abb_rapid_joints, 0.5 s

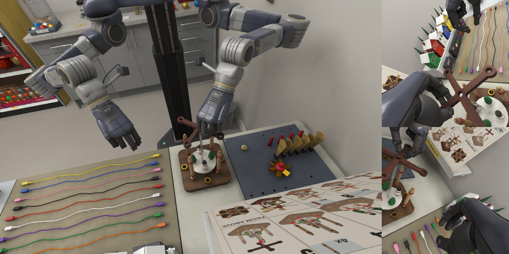R joints 53 76 -71 103 71 -75 14, 513 -171 268, 0 0 -100, 86 51 0, 17, tips 15 31 124, 24 63 126, 6 63 125, -10 40 66, -21 39 60. L joints 40 86 -81 95 81 -61 6, 529 68 262, 4 0 -100, -66 75 -3, 9, tips 15 -35 124, 23 -59 125, 5 -57 125, -10 -43 56, -22 -42 51. Torso joints 617. Base. Camera 883 -16 708, -65 5 -76, 19 98 -9
T_ROB_R: MoveAbsJ [53.5,76.1,-71.1,103.0,70.7,-75.0,14.3], vmax, fine, tool0;
T_ROB_R: g_MoveTo 16.7;
T_ROB_R: Set_thumb [15.2,31.1,124.3];
T_ROB_R: Set_index [23.8,63.1,125.5];
T_ROB_R: Set_middle [5.7,62.6,124.9];
T_ROB_R: Set_ring [-9.8,40.3,66.0];
T_ROB_R: Set_little [-21.4,38.8,59.5];
T_ROB_L: MoveAbsJ [39.7,85.5,-80.7,94.6,80.9,-61.3,5.9], vmax, fine, tool0;
T_ROB_L: g_MoveTo 8.7;
T_ROB_L: Set_thumb [14.9,-34.5,124.4];
T_ROB_L: Set_index [23.0,-59.1,125.1];
T_ROB_L: Set_middle [5.3,-57.2,125.4];
T_ROB_L: Set_ring [-10.4,-42.7,55.8];
T_ROB_L: Set_little [-22.0,-41.9,51.3];
Set_torso [616.8];
Set_base [0.0,0.0,0.0];

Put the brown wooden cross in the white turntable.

T_ROB_R: g_MoveTo 16.5;
T_ROB_R: Set_thumb [15.3,30.9,124.3];
T_ROB_R: Set_middle [5.7,62.5,124.9];
T_ROB_R: Set_ring [-9.9,40.3,66.1];
T_ROB_R: Set_little [-21.0,39.2,59.5];
T_ROB_L: MoveAbsJ [40.0,84.2,-81.0,94.2,81.6,-60.8,3.1], vmax, fine, tool0;
T_ROB_L: g_MoveTo 0.0;
T_ROB_L: Set_thumb [13.9,-53.5,117.4];
T_ROB_L: Set_index [21.7,-50.3,122.0];
T_ROB_L: Set_middle [5.1,-45.4,119.5];
T_ROB_L: Set_ring [-10.7,-42.2,56.2];
T_ROB_L: Set_little [-21.6,-41.9,51.3];
Set_base [-0.1,-0.1,0.0];
